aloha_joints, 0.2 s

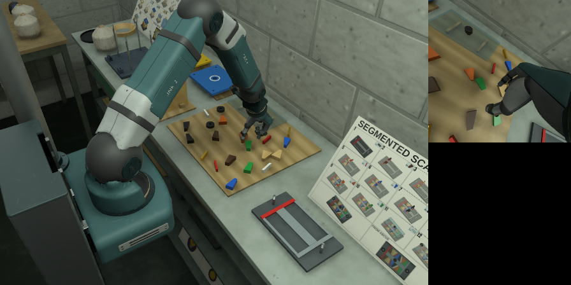R joints -19 47 103 11 26, 562 199 102, -31 18 -93, 94 -6 -33, 35, tips 15 12 125, 16 81 125, 7 44 74. Torso joints 789. Base. Camera -55 -600 939, 38 65 -65, 86 -52 -2
[-0.325, 0.814, 1.798, 0.188, 0.462, 0.36, 0.015, 0.012, 0.125, 0.016, 0.081, 0.125, 0.007, 0.044, 0.074, 0.789, 0.000, 0.000, 0.000]

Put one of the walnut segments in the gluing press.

[-0.375, 0.762, 2.015, -0.126, 0.153, 0.32, 0.015, 0.015, 0.125, 0.016, 0.077, 0.125, 0.007, 0.044, 0.074, 0.789, 0.000, 0.000, 0.001]
